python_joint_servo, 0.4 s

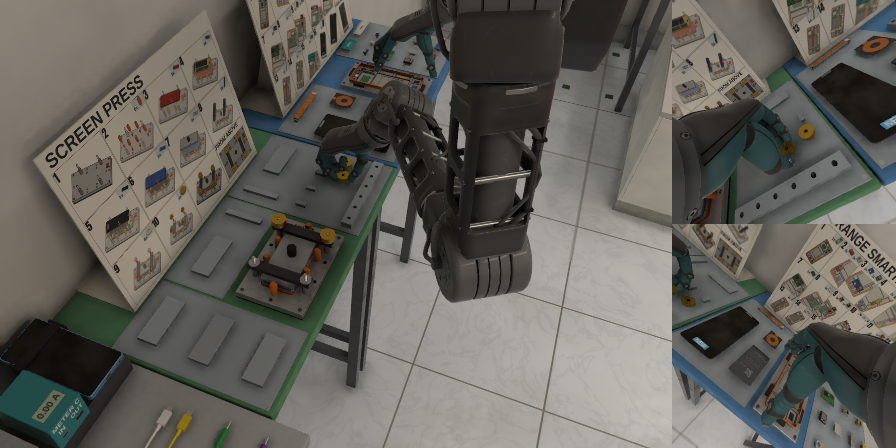R joints -66 -6 23 136 40 -39 -33, 158 -339 91, 0 0 -100, 100 0 0, 96, tips 15 -12 123, 21 106 124, 4 106 125, -13 107 122. L joints -9 13 -67 104 -35 -70 64, 233 -64 19, -1 0 -100, -98 18 1, 17, tips 16 -32 124, 24 -65 125, 6 -63 125, -10 -41 59. Torso joints 566. Base. Camera 83 781 801, 13 -67 -73, -98 -21 2
right.servo_j([-1.161, -0.105, 0.405, 2.381, 0.700, -0.683, -0.581])
right.gripper.move(0.096)
right.move_thumb(0.015, -0.012, 0.123)
right.move_index(0.021, 0.106, 0.124)
right.move_middle(0.004, 0.106, 0.125)
right.move_ring(-0.013, 0.107, 0.122)
left.servo_j([-0.151, 0.231, -1.172, 1.813, -0.614, -1.218, 1.112])
left.gripper.move(0.017)
left.move_thumb(0.016, -0.032, 0.124)
left.move_index(0.024, -0.065, 0.125)
left.move_middle(0.006, -0.063, 0.125)
left.move_ring(-0.010, -0.041, 0.059)
torso.move(0.566)
base.move(0.000, 0.000, 0.000)

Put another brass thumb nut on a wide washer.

right.servo_j([-1.162, -0.105, 0.405, 2.382, 0.701, -0.683, -0.581])
left.servo_j([-0.207, 0.278, -1.135, 2.011, -0.644, -1.383, 1.132])
left.gripper.move(0.002)
left.move_thumb(0.016, -0.045, 0.119)
left.move_index(0.022, -0.057, 0.123)
left.move_middle(0.006, -0.056, 0.122)
left.move_ring(-0.010, -0.042, 0.056)
